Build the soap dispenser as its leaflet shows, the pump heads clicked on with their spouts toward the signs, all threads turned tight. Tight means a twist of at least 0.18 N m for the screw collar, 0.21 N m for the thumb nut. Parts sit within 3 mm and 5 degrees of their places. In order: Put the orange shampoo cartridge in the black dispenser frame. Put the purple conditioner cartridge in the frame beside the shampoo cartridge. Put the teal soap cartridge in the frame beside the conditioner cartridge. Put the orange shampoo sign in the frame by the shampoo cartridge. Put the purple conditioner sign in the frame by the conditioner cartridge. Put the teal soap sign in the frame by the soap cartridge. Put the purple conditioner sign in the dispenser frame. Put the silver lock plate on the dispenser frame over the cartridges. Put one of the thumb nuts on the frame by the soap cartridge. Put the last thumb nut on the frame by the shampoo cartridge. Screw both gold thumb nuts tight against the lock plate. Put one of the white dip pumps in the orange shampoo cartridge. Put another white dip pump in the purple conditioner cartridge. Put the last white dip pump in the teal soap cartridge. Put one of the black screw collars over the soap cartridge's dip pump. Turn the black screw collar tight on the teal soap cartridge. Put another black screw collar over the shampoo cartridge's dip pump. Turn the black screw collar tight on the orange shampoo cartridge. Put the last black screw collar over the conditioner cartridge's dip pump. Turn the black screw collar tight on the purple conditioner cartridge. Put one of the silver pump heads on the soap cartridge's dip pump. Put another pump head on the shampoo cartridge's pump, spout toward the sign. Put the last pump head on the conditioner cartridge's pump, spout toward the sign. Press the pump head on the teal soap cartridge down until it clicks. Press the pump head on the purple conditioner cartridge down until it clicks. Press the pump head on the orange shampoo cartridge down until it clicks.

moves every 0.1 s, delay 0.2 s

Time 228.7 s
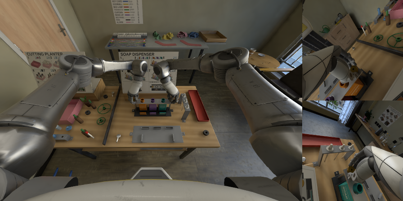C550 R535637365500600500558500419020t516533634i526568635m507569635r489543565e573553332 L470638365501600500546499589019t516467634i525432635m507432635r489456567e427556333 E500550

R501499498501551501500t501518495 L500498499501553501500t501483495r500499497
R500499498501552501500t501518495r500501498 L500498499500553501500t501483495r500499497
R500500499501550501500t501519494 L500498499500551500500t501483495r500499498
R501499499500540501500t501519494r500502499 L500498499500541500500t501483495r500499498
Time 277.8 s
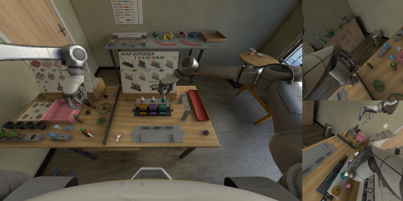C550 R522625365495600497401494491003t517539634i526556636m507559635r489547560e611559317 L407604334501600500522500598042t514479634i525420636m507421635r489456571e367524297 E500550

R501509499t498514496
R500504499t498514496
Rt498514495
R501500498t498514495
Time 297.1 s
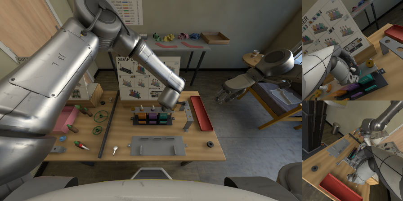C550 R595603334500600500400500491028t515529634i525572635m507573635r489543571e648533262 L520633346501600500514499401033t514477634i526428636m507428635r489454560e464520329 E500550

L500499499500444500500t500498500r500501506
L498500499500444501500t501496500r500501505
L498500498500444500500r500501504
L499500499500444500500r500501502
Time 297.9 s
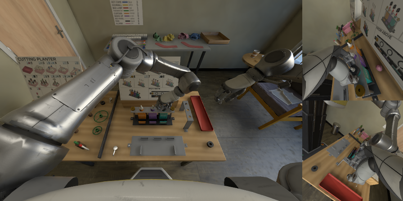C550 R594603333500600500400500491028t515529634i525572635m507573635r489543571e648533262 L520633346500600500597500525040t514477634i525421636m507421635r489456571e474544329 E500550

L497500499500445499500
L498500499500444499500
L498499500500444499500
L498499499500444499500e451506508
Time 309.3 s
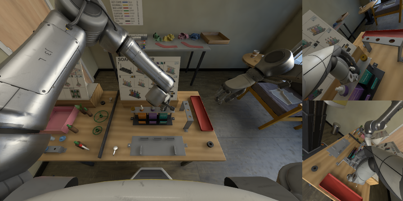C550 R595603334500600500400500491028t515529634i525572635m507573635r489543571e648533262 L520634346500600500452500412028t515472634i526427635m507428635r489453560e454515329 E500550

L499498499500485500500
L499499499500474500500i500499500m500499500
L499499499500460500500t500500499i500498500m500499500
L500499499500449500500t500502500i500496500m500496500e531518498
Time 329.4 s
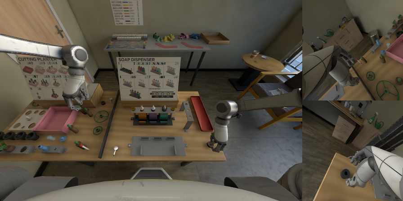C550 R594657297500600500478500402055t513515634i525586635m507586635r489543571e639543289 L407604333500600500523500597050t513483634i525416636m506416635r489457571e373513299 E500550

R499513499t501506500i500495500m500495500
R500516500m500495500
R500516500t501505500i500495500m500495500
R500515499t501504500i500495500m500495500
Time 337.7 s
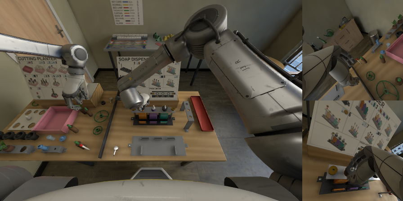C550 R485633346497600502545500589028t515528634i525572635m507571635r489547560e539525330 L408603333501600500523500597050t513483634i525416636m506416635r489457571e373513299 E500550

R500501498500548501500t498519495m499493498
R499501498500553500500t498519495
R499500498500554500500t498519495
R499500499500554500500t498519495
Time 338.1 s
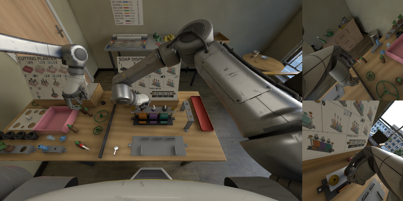C550 R485633345498600503587500550028t515528634i526572635m507571635r489547560e534533331 L408603333501600500523500597050t513483634i525416636m506416635r489457571e374513299 E500550

R499500499500553500500t498519495m500492497
R500500499500553500500t498519495
R500500499500553501500t498519495
R500500500501554501500t498519495
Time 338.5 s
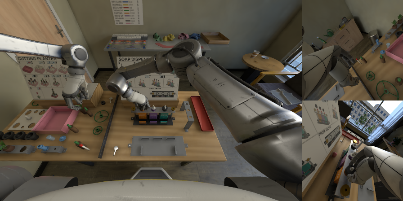C550 R484633345502600503596499473028t515528634i525572635m507571635r489547560e530545330 L408603333500600500523500597050t513483634i525416636m506416635r489457571e374512298 E500550

R500500500500554501500t498519495
R500500501500553501500t498518495
R500500501500553501500t498518495
R501500501500554501500t498518495
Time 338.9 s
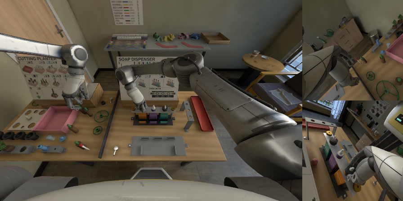C550 R484633345503600502549500413028t515528634i525572635m507571635r489547560e536555331 L408603333501600500523500597050t513483634i525416636m506416635r489457571e373512298 E500550

R501500501500553501500t498518495
R501500502500554501500t498518495
R502500501500551501500t498518495e550504499
R502500501500541501500t498518495
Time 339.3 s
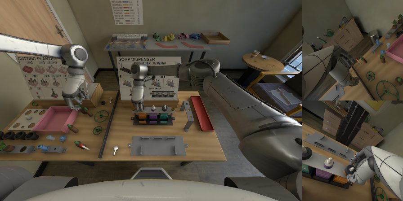C550 R483633346504600499473500404028t515528634i526572635m507571635r489547560e554562333 L408603333501600500523500597050t513483634i525416636m506416635r489457571e373513298 E500550

R502500501500529501500t498518495
R501500500500515501500t498518495
Rt498518495
R501500500501501501500t498519495
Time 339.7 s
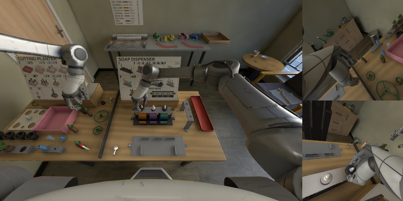C550 R484633346503600497427500431028t515528634i526572635m507571635r489547560e571562332 L407603333501600500523500597050t513483634i525416636m506416635r489457571e373513298 E500550

Rt498518495
Rt498518495
Rt498513497i499492498m500495498
R502500498502497501500t499504499i500498499m500498499
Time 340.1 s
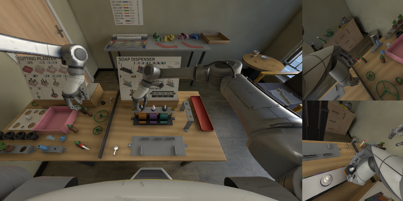C550 R484633346502600497426500433028t515528634i526572635m507571635r489547560e573562332 L407603333501600500523500597050t513483634i525416636m506416635r489457571e373513298 E500550

R502500497503492502500t500499500i500501500m500501500
R502500497502483502500
R502500498500473501500i500501500m500501500
R501500498500459500500t500499500i500501500m500501500
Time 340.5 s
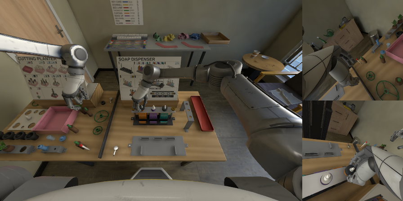C550 R484633346501600499432500427031t515526634i526574635m507572635r489547560e573562332 L407603333501600500523500597050t513483634i525416636m506416635r489457571e373513298 E500550

R501499499501447500500t500497500i500503500m500503500
R501498499501442499500t499495500i500504500m500504500
R501498498500440499500t500497500m500504500
R501498498500440499500t500499500m500502500
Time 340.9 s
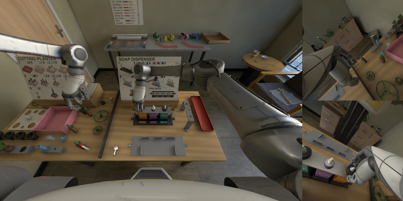C550 R484633346499600500490500401035t514524634i526576635m507575635r489547560e558562333 L407603333500600500523500597050t513483634i525416636m506416635r489457571e373512298 E500550

R501498498501440499500m500502500r500498505
R501499499502441499500m500501500r500497507
R501499499501441499500r500498508
R501498499501441499500r500499506
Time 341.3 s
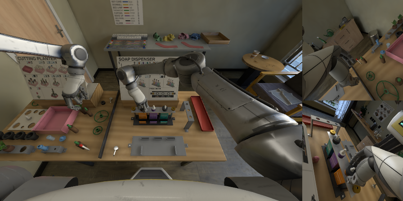C550 R484633346499600499571500429040t514522634i526578635m507578635r489546563e538556332 L408603333501600500523500597050t513483634i525416636m506416635r489457571e374512298 E500550

R501498499501440499500r500499504
R502499500501441499500
R501499500501441500500
R501498499500441500500r500500501
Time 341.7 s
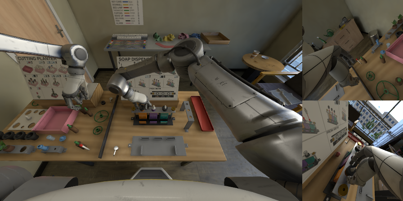C550 R485633346500600500600500510040t514522634i526578635m507579635r489544570e532544331 L408603333501600500523500597050t513483634i525416636m506416635r489457571e374512298 E500550

R501498499500445500500
R501498498500456500500
R501499498500469500500
R501499499500484500500
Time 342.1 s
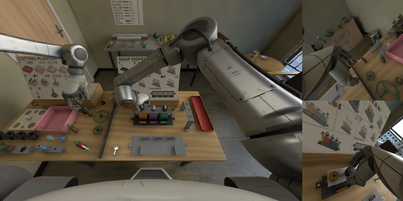C550 R485633346500600500559500580040t514522634i526579635m507579635r489543571e536531331 L408603333501600500523500597050t513483634i525416636m506416635r489457571e374512299 E500550

R501499499
hold
hold
R501499499500502500500t500502500i500498500m500498500
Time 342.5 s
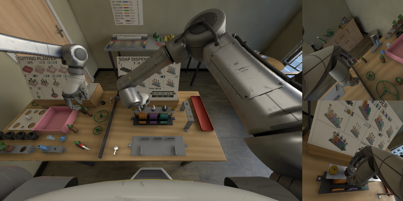C550 R484633346500600500541500591040t514522634i526579635m507579635r489543571e539527331 L408603333501600500523500597050t513483634i525416636m506416635r489457571e373513298 E500550

R501499499500503500500t501505500i500495500m500495500
R501500499500504501500
R501500499501505501500t501504500i500495500m500495500
R502499499501510500500t500501500i500499500m500499500
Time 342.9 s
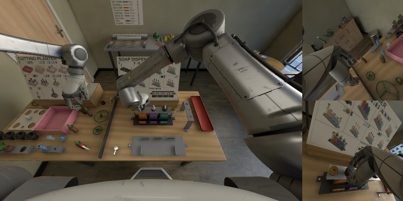C550 R484633346500600500544500590035t514525634i526575635m507576635r489543571e539528331 L408603333501600500523500597050t513483634i525416636m506416635r489457571e374512298 E500550

R502499499500518500500t500506499i499498499m500498499r500500499
R501500499500532500500t501513497i499495499m500495498r500500497
R500500499500545500500t502519495i499492498m500492497e483523499
R500500499500552500500t501518495r500500497
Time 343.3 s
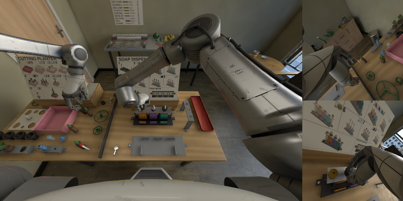C550 R485633346500600500562500578031t514526634i526573635m507573635r489543571e537530331 L408603333501600500523500597050t513483634i525416636m506416635r489457571e374513299 E500550

R501500500500553500500t501518496i499491498m499492498r500500497
R501500499500553500500t501517496r500500497
R501500499500554500500t501517496r500500497
R501500499500554500500t501517495m500492497r500501497
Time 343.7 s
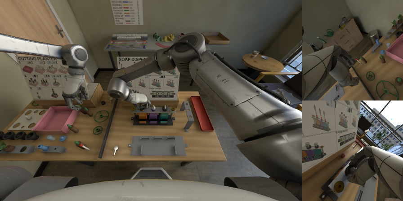C550 R485634346500600500599500514028t515528634i526572635m507572635r489543567e532540331 L408604333501600500523500597050t513483634i525416636m506416635r489457571e374513299 E500550

R502500499500553501500t501517495r500501497
R502500499500553501500t501517495r500501497
R502500499500553500500t501517495
R502500499500554500500t501518496r500501498
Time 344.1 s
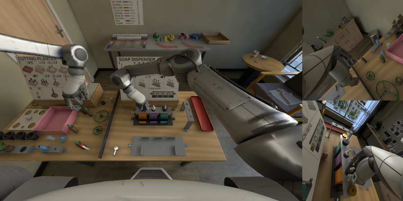C550 R484634346501600500580500439028t515528634i526572635m506571635r489544563e533552331 L408604333501600500523500597050t513483634i525416636m506416635r489457571e374513298 E500550

R502500499501554501500t501517496
R501500500501554501500t501517496r500502499
R501500500500554501500t501517495
R502500499500553501500t500517495e551507500
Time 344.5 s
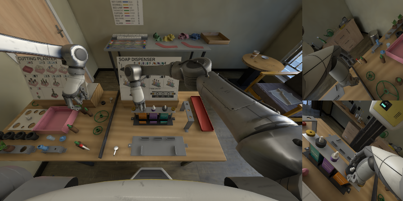C550 R484634345501600500513500401028t515528634i526572635m506571635r489545561e546560332 L408603333501600500523500597050t513483634i525416636m506416635r489457571e374513298 E500550

R502500499500552502500t500517495
R502500499500543502500t500517496
R501499499500531501500t500517496
R501499499500516501500t500517496
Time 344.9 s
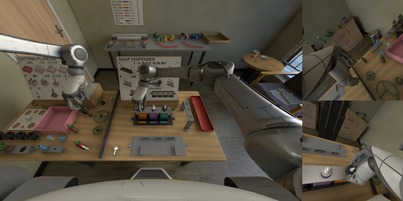C550 R484633346501600499441500419028t515528634i526572635m506571635r489547560e567563332 L408603333501600500523500597050t513483634i525416636m506416635r489457571e373512298 E500550

Rt500518496
R501500499501501501500t500518495
Rt500518495
Rt500518495
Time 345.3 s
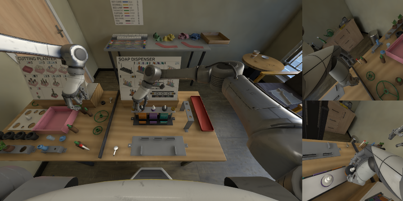C550 R484633346500600499426500433028t515528634i526572635m506571635r489547560e575563331 L407603333501600500523500597050t513483634i525416636m506416635r489457571e373513298 E500550

Rt500513497i499493498m500495498
R501499499500498500500t500504499i500498499m500498499
R501499499500494500500t500499500i500501500m500501500
R501500499500485500500
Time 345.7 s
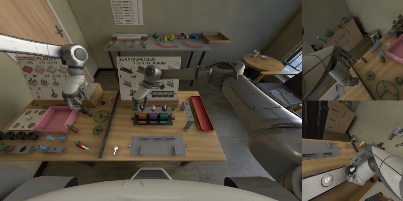C550 R484634346500600499426500433028t515528634i526572635m506571635r489547560e575563331 L407603333501600500523500597050t513483634i525416636m506416635r489457571e373513298 E500550

R501500499500474500500t500499500i500501500m500501500
R501499499500460500500i500501500m500501500
R500499499500447500500t500497500i500503500m500503500
R500499498501442499500t499496500i500504500m500504500
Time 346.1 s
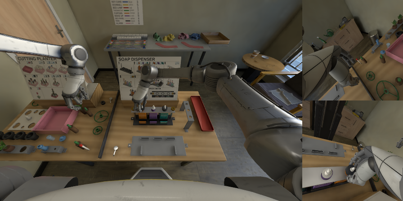C550 R484634346500600499448499414032t514526634i526574635m506573635r489547560e569563332 L407603333500600500523500597050t513483634i525416636m506416635r489457571e373512298 E500550

R501499498501441499500t500497500m500503500
R502498498501440499500m500502500r500499502
R502498499501441499500i499501500m500501500r500498505
R501498499501441499500r500499506
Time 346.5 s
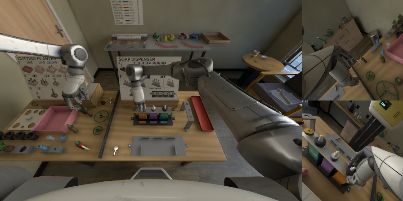C550 R484634345499600499531500405039t514523634i526578635m506577635r489547560e547560332 L408603333501600500523500597050t513483634i525416636m506416635r489457571e374512298 E500550

R501499499501441499500r500499506
R501499499501441499500m500501500r500499505
R501499499501441499500r500498504
R502498500501440499500r500499503
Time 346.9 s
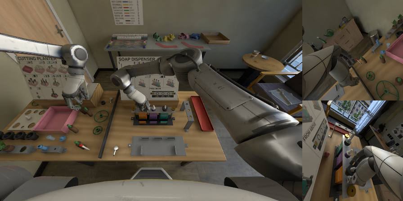C550 R485634346499600500593500463040t514522634i525579635m506578635r489545567e534551331 L408603333501600500523500597050t513483634i525416636m506416635r489457571e374512298 E500550

R502498500501441500500
R501499499501441500500
R501499499500443500500
R501498498500455500500
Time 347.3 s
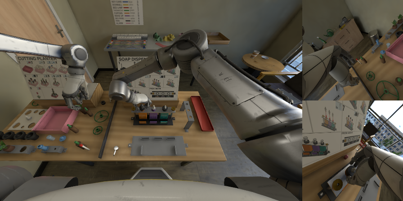C550 R485634346500600500587500549040t514522634i525579635m506579635r489544571e533539331 L408603333501600500523500597050t513483634i525416636m506416635r489457571e374512299 E500550

R501498498500468500500
R501499499500483500500
hold
hold
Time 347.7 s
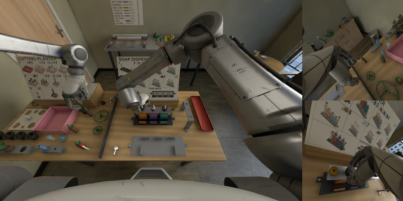C550 R484634346500600500544500590040t514522634i525579635m506579635r489544571e538529331 L408603333501600500523500597050t513483634i525416636m506416635r489457571e373513299 E500550

hold
R501499498500502500500t500501500i500498500m500499500
R501499498500503500500t501505500i500495500m500496500
R501499499500503500500
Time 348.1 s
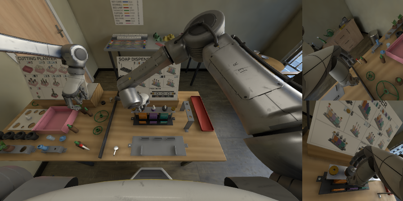C550 R485634346500600500543500590040t514522634i525579635m506579635r489544571e539528331 L408603333501600500523500597050t513483634i525416636m506416635r489457571e374513298 E500550

R501500499500504500500i500495500m500496500
R501500499500510501500t500499500i500495500m500496500
R501499499500519501500m500496500
R501499500500533500500t500504500i500499500m500499500
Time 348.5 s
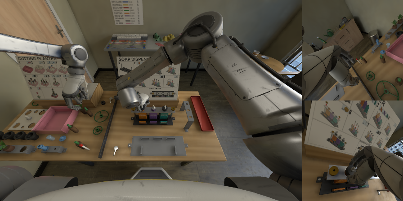C550 R484634346500600500548500588032t514525634i526573635m506574635r489544571e538529331 L408603333501600500523500597050t513483634i525416636m506416635r489457571e374512299 E500550

R501500499500546500500t501513498i499498499m500498499r500500498
R501500498500553500500t502520495i499495498m500495497r500500497
R501500498500554500500t502519495i499493498m500493497r500500497
R501500499500553500500t501518495i499490497m500491497r500500497
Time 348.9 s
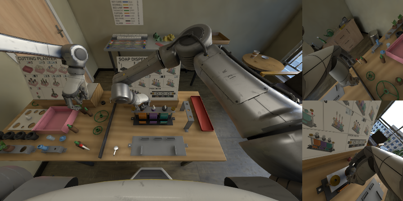C550 R485634346499600500587500549030t515527634i525572635m506573635r489544570e534535331 L408603333501600500523500597050t513483634i525416636m506416635r489457571e374512299 E500550

R501499499500553500500t501517495m500490497r500500497
R501499498500553500500t501517495r500500497
R501499498500553500500t501517496r500500497
R501499499500553501500t501517496r500501497
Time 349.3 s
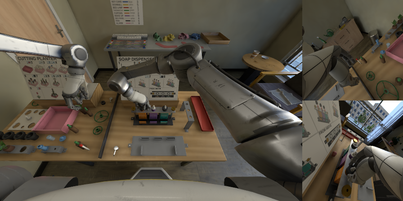C550 R484634346500600500596500471028t515528634i526572635m507573635r489544566e532548331 L408603333501600500523500597050t513483634i525416636m506416635r489457571e374512298 E500550

R501499499500554501500t501517496i498490498r500501497e522519503
R501500498500553500500t501517495
R501500498501554500500t501518495r500501498
R501500499501554501500t501518495
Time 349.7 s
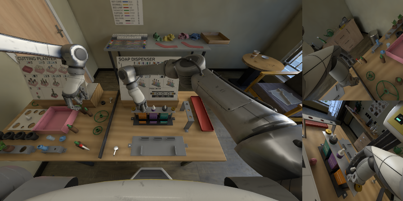C550 R484634346501600500546500411028t515528634i526572635m507572635r489545562e539557332 L408603333501600500523500597050t513483634i525416636m506416635r489457571e373512298 E500550

R501500499500553501500t501518495r500501499
R501500499500553501500t501518495r500501499
R501500499500552501500t501518495
R501499499500542501500t501518495m500492497
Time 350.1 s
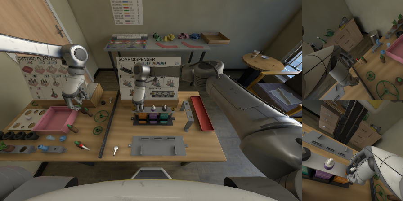C550 R484634346501600500468500405028t515528634i526571635m507572635r489546561e557563333 L407603333501600500523500597050t513483634i525416636m506416635r489457571e373513298 E500550

R501499499501530501500t501518495
R500499499501516501500t501518495
Rt501518495
Rt501518495
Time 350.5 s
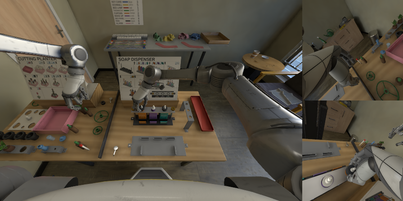C550 R484634346501600500422501437028t515528634i526571636m507572635r489546560e575563331 L407603333501600500523500597050t513483634i525416636m506416635r489457571e373513298 E500550

Rt501518495
Rt501514497i499493498m500494498
R501499499500497501500t500505499i500498499m500498499
R501499499500493500500t500499500i500501500m500501500
R501499499501486500500
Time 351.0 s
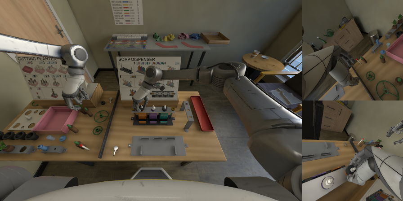C550 R484634346500600499421500439028t515528634i526571635m507572635r489546560e577563331 L407603333501600500523500597050t513483634i525416636m506416635r489457571e373513298 E500550

R500500499501477500500t500499500i500501500m500501500
R501500499500463500500
R501500498500452499500t500497500i500503500m500503500
R500499498500447499500t499496500i499504500m500504500
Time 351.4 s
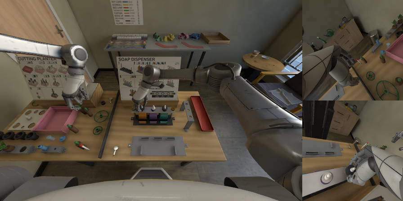C550 R484634346500600500435500424032t515526634i526573636m507574635r489546560e571564332 L407603333500600500523500597050t513483634i525416636m506416635r489457571e373513298 E500550

R501498499501446499500i499504500m500503500
R501498499501446499500t500499500i500503500m500502500r500498504
R502498498500446499500r500499506
R502498498500446499500r500499507
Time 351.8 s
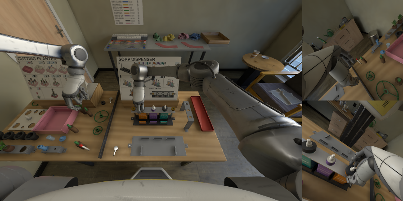C550 R484634346499600500504500400039t514522634i525577636m507578635r489546560e551562333 L408603333501600500523500597050t513483634i525416636m506416635r489457571e373513298 E500550

R501499499501446499500r500499506
R501499499501446499500r500499505
R502498499501446499500
R502498499501446499500
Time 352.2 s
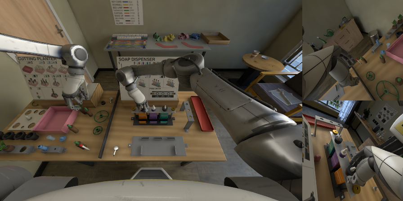C550 R484634346499600500574500433040t514523634i526579636m507578635r489544568e536555331 L408603333500600500523500597050t513483634i525416636m506416635r489457571e374512298 E500550

R501499499501446499500r500500501
R501499499501446499500
R501498499500447500500
R501498499500448500500
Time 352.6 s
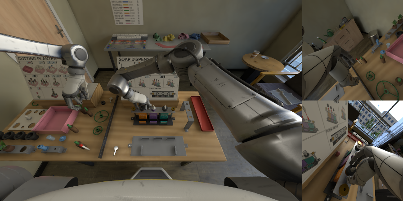C550 R484634346500600500600500507040t514523634i526579636m507578635r489544571e532544331 L408603333501600500523500597050t513483634i525416636m506416635r489457571e374513298 E500550

R501498499500449500500
R501499499500459500500
R501499499500471500500
R501499499500485500500
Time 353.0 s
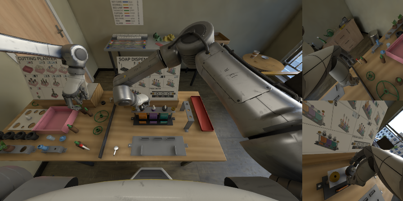C550 R484634346500600500565500576040t514523634i526579636m507578635r489544571e536532331 L408603333501600500523500597050t513483634i525416636m506416635r489457571e374513299 E500550

hold
hold
hold
hold
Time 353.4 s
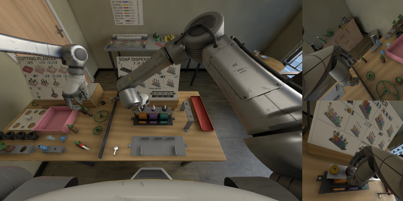C550 R484634346500600500542500591040t514523634i526579636m507578635r489544571e539529331 L408603333501600500523500597050t513483634i525416636m506416635r489457571e373513299 E500550

R501499499500501500500t501503500i500496500m500497500
R501499499500503500500t501505500i500494500m500496500
R501499499500504501500m500496500
R501499499501505500500t501504500i500494500m500496500
R501499499501510500500t500499500m500496500
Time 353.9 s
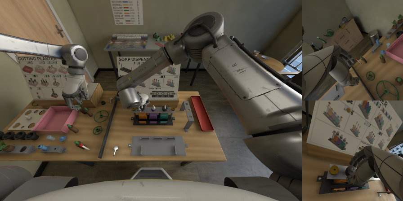C550 R484634346500600500544500590035t514525634i526576636m507576635r489544571e539529331 L408603333501600500523500597050t513483634i525416636m506416635r489457571e373513299 E500550

R501499499500518500500t500506499i499497499m500498499
R501500499500532500500t501514497i499494498m499496498r500500497
R501500499500546500500t502521494i498493497m499494497e482522498
R501500499500552500500t502519495i499492498r500500497
